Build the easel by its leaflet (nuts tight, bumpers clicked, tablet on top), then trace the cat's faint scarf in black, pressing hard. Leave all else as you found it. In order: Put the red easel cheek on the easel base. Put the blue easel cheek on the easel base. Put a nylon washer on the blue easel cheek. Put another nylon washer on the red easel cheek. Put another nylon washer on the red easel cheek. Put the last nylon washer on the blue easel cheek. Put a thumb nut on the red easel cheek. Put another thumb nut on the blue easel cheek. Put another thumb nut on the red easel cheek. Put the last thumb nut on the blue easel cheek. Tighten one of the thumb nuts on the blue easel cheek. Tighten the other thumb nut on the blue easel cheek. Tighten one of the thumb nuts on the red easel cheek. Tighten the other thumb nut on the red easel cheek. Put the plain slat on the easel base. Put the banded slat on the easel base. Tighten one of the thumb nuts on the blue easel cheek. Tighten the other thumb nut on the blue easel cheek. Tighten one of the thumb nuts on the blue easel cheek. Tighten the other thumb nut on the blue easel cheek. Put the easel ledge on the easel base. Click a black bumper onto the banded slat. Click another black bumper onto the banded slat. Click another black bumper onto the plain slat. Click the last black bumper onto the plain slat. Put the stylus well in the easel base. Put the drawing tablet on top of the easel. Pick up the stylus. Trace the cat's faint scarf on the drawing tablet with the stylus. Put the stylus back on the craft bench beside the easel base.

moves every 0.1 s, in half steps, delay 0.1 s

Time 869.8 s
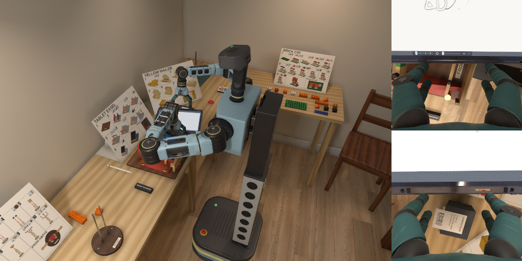C539 R482759627498597476401501511100t519442631i519558631m481558631r481442631e560707652 L475760556503597523599500489100t519558631i519442631m481442631r481558631e458709468

B499506503
B499508504
B498509505
B498510506
B498510506
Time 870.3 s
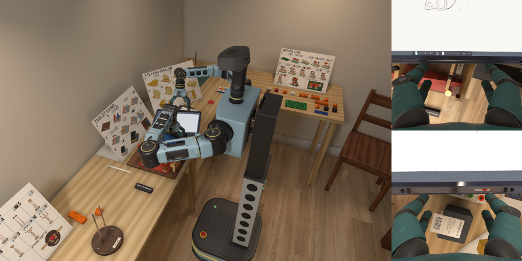C539 R480759621498597476400501509100t519442631i519558631m481558631r481442631e556707648 L474760550503597523600499491100t519558631i519442631m481442631r481558631e458709462

B499511505
B499510505
B498510505
B498509505
B499508504
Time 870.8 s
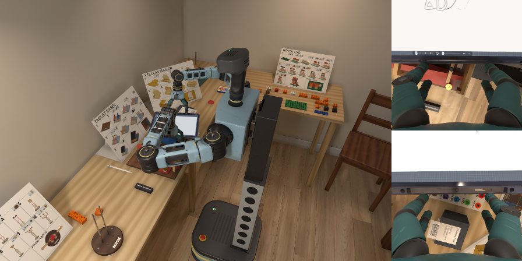C539 R477759614499597476400501507100t519442631i519558631m481558631r481442631e553707642 L472760544502597523600499493100t519558631i519442631m481442631r481558631e458709455

Ri500492501 B499506504
Rt505503500 Lt505501499 B499504503
Li500498500 B500503502
hold
hold
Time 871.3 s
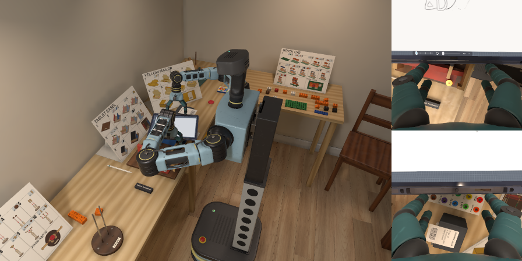C539 R475759612499597476400501507100t519441631i519558631m481558631r481442631e551707640 L471760541502597524600500494100t518558631i519442631m481442631r481558631e458709452

Rt505504501
Ri500493502 Li500497499
Lt506500500
hold
Rt505504501
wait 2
R495490469496500504500 L491488511506502503500
R490486463495502506500t505504501 L479482506506504505500
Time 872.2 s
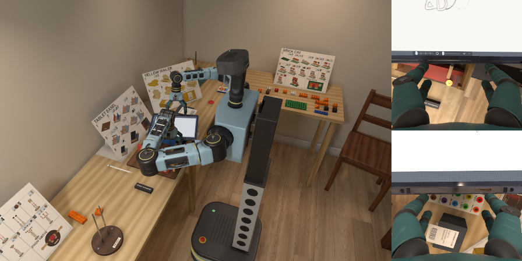C539 R475759612499597476400501507100t519442631i519558631m481558631r481442631e551707640 L471760541502597524600499494100t518558631i519442631m481442631r481558631e458709452

R484486456497506510500 L466484501507508509500
R482492454497508512500 L460490498507510511500
R483498452497508512500 L460496498507510511500
R484502454497510512500 L462498498507512511500
R486502454497510514500 L464498500507512511500
